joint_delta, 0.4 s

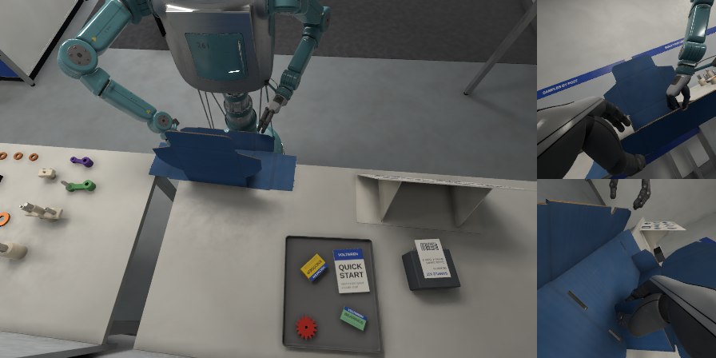R joints 97 25 -140 102 -4 -18 73, 463 -82 839, 33 -5 -94, 23 97 3, 0, tips 19 47 121, 21 59 125, 5 55 123. L joints -43 25 -9 130 12 3 16, 298 161 893, 57 -44 -70, -76 5 -65, 53, tips 15 -13 124, 21 -82 125, 4 -81 125. Torso joints 350. Base. Camera 965 271 1791, -44 -7 -90, -7 100 -5

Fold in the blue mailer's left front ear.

R484492493478501506499501t498513494i499483493m500497499 L514483504352502657504501t500501500i500500500m500500500 T499 B500500500
